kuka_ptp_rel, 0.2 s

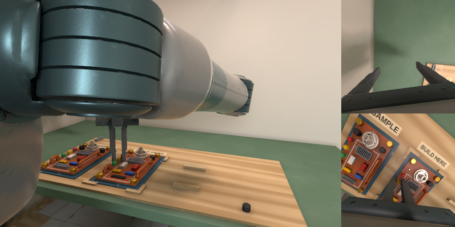R joints 79 28 -83 114 -99 96 67, 522 -79 31, 0 0 -100, 31 -95 0, 20. L joints 93 23 -89 47 -90 93 -152, 804 276 112, 0 0 -100, 8 -100 0, 128. Torso joints 662. Base. Camera -135 -332 328, 97 13 -20, 14 -99 3

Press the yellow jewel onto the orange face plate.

R: PTP_REL {A1 0.17, A2 0.00, A3 0.12, A4 0.02, A5 0.21, A6 0.12, A7 0.02}
